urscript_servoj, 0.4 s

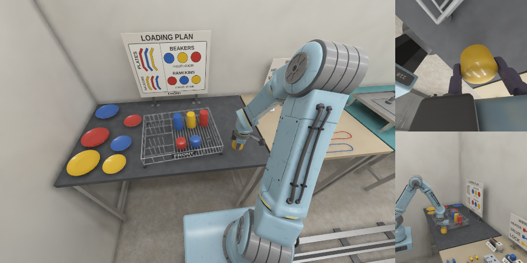R joints 26 28 19 127 -27 31 -70, 445 -75 80, 0 0 -100, 94 -35 0, 55. Torso joints 542. Base. Camera 19 175 679, 67 -8 -73, -11 -99 0
servoj([0.4542, 0.4921, 0.3235, 2.2243, -0.4741, 0.5472, -1.2164])
rq_move(61)
set_torso([0.542])
set_base([0.000, 0.000, 0.0000])

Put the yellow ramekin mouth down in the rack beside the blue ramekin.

servoj([0.3291, 0.4333, 0.3858, 2.1024, -0.4559, 0.7574, -1.1742])
rq_move(95)
